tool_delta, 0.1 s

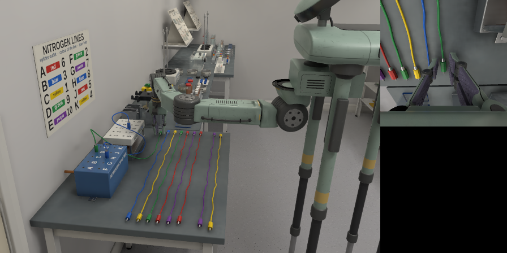R -138 654 1522, 0 100 5, -99 0 15, 22. Base. Camera 1443, 0 38 92, 100 -1 0

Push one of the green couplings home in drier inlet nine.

R501500511500500500500 B500500500
